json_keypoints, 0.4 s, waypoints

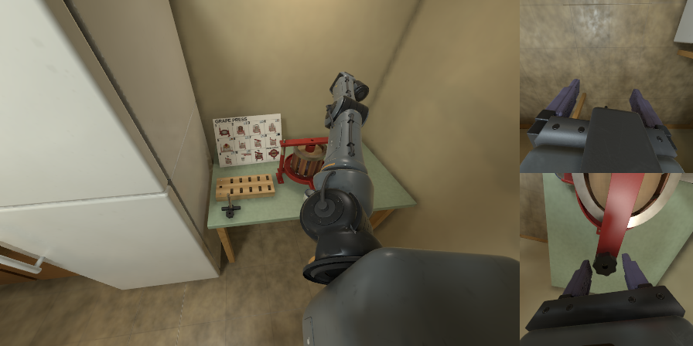R -183 -861 1036, -1 0 -100, 58 -82 -1, 56. L 350 160 772, 0 0 -100, 0 -100 0, 94. Base. Head -85 46. Camera 166 -80 1530, 5 -69 -72, -100 -8 0
{"right": {"points": [-182.0, -861.3, 1155.8, -204.9, -830.1, 1036.1, -161.4, -891.9, 1035.5]}, "left": {"points": [350.0, 160.2, 892.2, 349.9, 103.2, 772.1, 349.9, 217.2, 772.2]}, "base": [0.0, 0.0, 0.000], "head": [-1.492, 0.804]}

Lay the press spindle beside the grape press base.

{"right": {"points": [-152.4, -854.2, 1185.7, -180.0, -825.6, 1067.2, -128.0, -871.7, 1064.4]}, "left": {"points": [350.0, 159.6, 893.1, 349.9, 102.6, 773.1, 350.0, 216.6, 773.1]}, "base": [-0.4, 0.0, 0.000], "head": [-1.489, 0.804]}
